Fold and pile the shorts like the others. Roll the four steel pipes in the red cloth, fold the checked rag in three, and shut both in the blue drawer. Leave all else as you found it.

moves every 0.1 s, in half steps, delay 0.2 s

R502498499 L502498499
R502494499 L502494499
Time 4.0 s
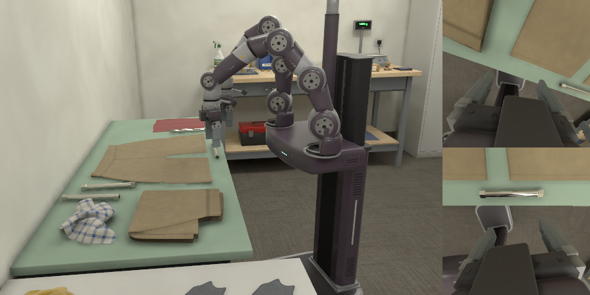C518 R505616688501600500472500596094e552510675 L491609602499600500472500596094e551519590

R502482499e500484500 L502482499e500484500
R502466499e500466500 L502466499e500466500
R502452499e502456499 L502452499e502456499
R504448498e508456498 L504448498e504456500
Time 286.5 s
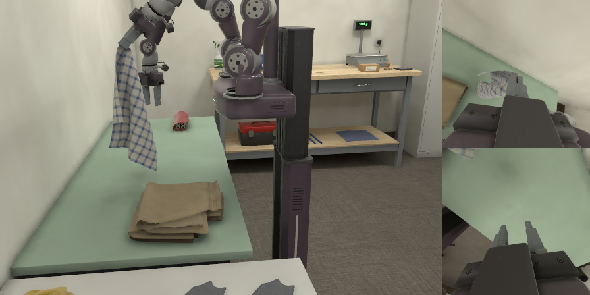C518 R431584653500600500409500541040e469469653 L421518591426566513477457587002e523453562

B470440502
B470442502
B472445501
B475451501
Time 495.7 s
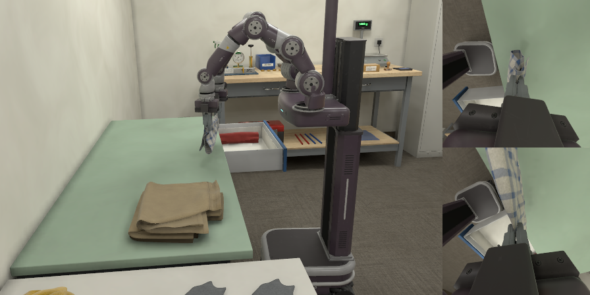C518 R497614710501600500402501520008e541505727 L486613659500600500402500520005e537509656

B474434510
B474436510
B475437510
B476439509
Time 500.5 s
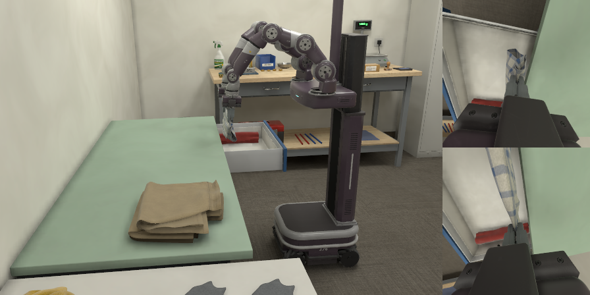C518 R504627790491600497401491491007e553517805 L509626738491600501401491492005e561519734

hold
hold
hold
hold
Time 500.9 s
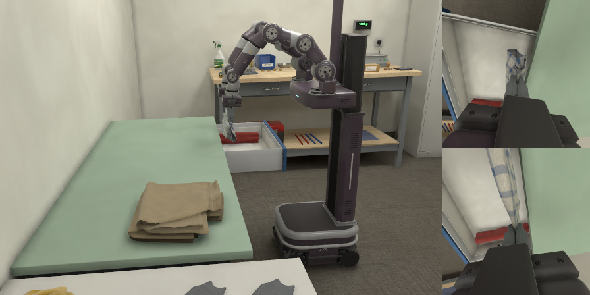C518 R504627790491600497401491491007e553517805 L509626738491600501401491492005e561519734

hold
hold
hold
hold
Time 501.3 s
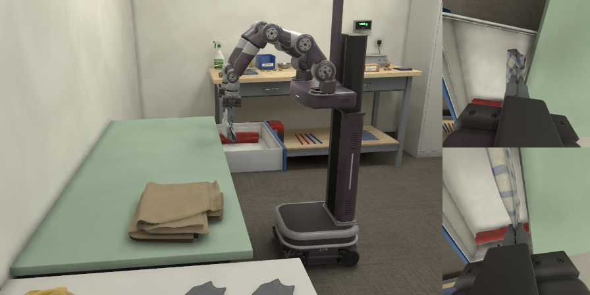C518 R504627790491600497401491491007e553517805 L509626738491600501401491492005e561519734

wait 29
R502502499 L502502499
R502506499 L502506499
R502510499 L502512499
R502516499 L502516499
R502522499 L502522499
R502528499 L501526497
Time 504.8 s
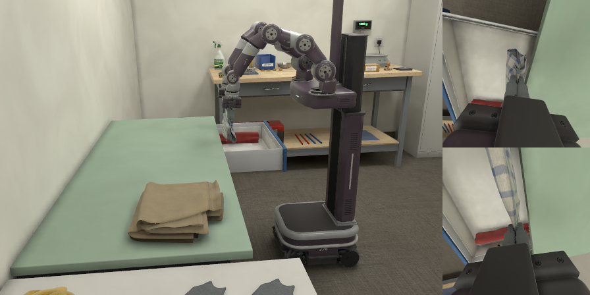C518 R504629790491600497401491491007e553518804 L509628738491600501401491492005e560520734

R499530498 L501530497
R499532498 L501532497499498503500
R501536497 L502536499
R502538499 L502536499
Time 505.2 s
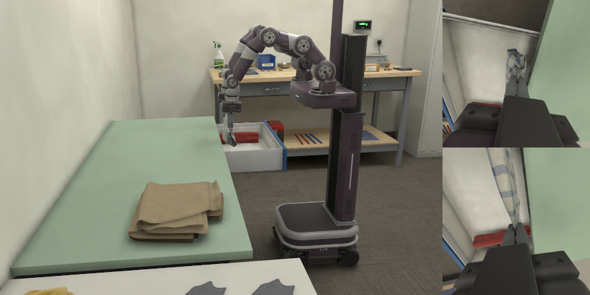C518 R504635789492600497401491491007e550523803 L508634738491600501401492492005e558524734

R500536500499500503500 L501538497
R499536498 L499536498
R501536497 L502536499501500502500
R502534499 L502534499
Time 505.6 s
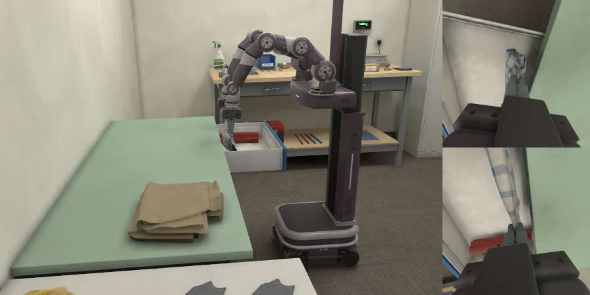C518 R503643789491600497401491491007e547529802 L508642737491600500401491491005e555529734

R503530501 L501530497
R500526500499500503500 L502526499499500503500
R502524499 L503524501
R504522500 L503522501
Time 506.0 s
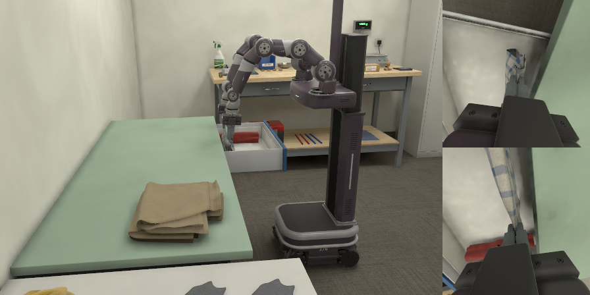C518 R503651789491600497401490491007e545535801 L508650737490600501401490491005e552536734

R505522502499500503500 L504520500501500502500
R505520502 L507520501
R507518501 L509518500499500503500
R510516502501500502500 L510518502
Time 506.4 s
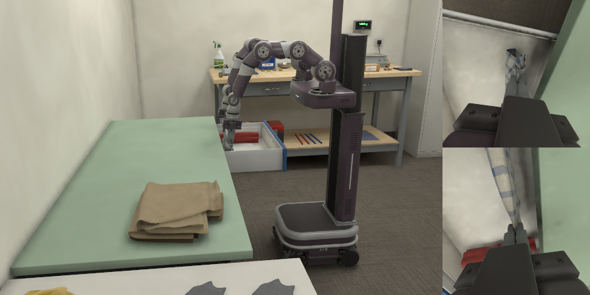C518 R504656789489599496401489492007e544539801 L508655737489599501401489491005e551540734

R512516501499500503500 L512516501499500503500
R514516502 L514514502
R517516502 L517514502501500502500
R520514503499500503500 L519514501501500502500
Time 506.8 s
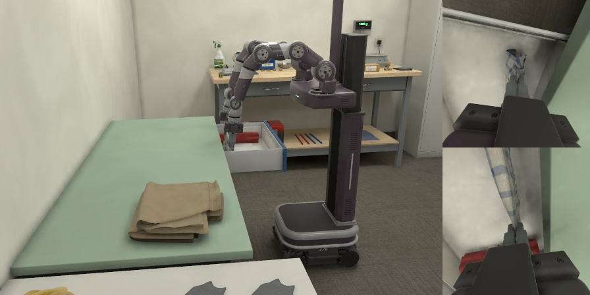C518 R505660789488599496401488492007e543541800 L510660737488599500401488491005e551542734

R522512502 L522512502
R522512502 L523512501
R524512503 L526514502
R524514503 L524512503501500502500
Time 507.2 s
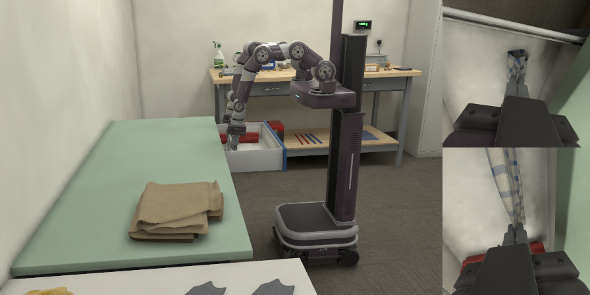C518 R509664789487599496401486492007e543543800 L513663737487599501401487491005e551544735

R522514502 L522512502
R522514502 L523514501
R523512501 L523514501
R524514503 L523512501
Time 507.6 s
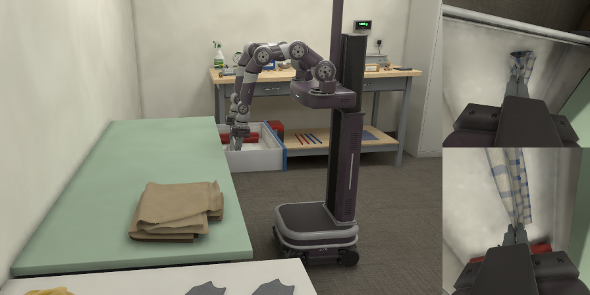C518 R514667790487599496401486492007e543545799 L518666738486599501401486491005e551545735

R523514501 L523512501
R523514501 L523512501
R523512501e494508497 L524514503e515514503
R522512502e493508495 L522512504e520516503
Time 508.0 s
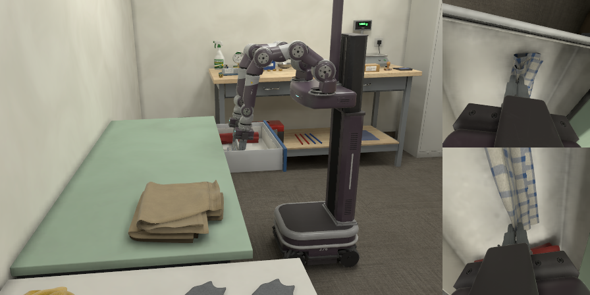C518 R518671790487599495401486492007e544546798 L523670738486599501401486491005e551547735

R522512504e495510496 L520510503e516514501
R520510503e498506496 L519510501e516512501
R519510501e498504496 L520510503e519512501
R520510503e498508496 L522508502e516510501
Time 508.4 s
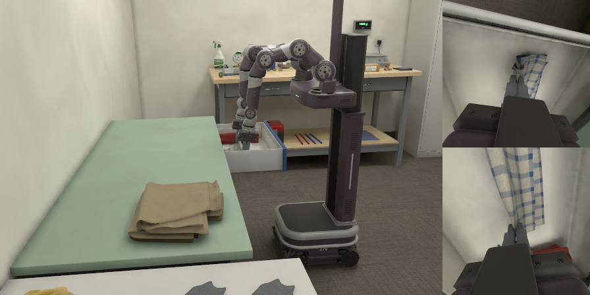C518 R523674790487599496401486492007e543548797 L527673739486599501401486491005e555549736

R520510503e498506496 L521508501e517512502
R522510502 L519508501
R519510501 L520510503
R519510501 L520510503
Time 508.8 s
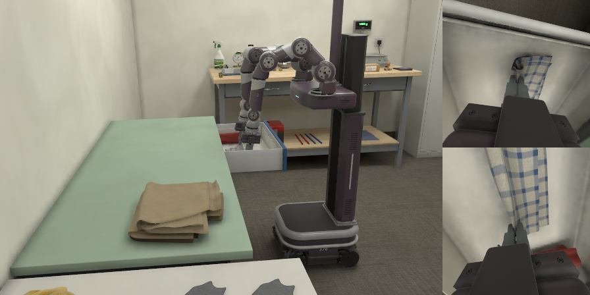C518 R527676791487599496401486492007e543550796 L531675739486599502401486492005e559552736

R519508501 L519508501
R519508501 L516506501
R514506502498500501500 L514506502
R513504502 L513506502
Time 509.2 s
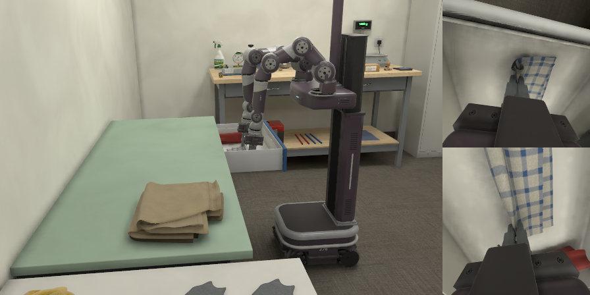C518 R531678791487599496401486492007e543552795 L535678739486599502401486491005e560554736

R508502503 L510502502
R505502502 L507500501e538512496
Le540512495
Le537512494
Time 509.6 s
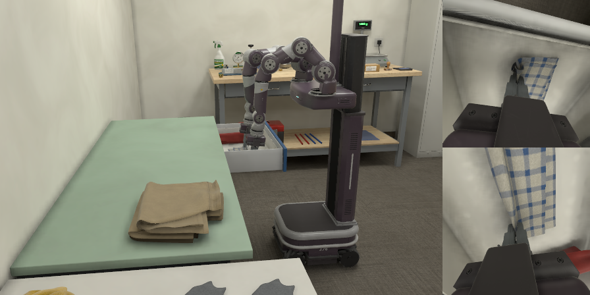C518 R533680791486599495401486492007e543553795 L538679740486599501401486491005e560554737

Le537512494
Le537512494
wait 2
L502500499500500500510
L502500499500500500503
R502498499500500500505
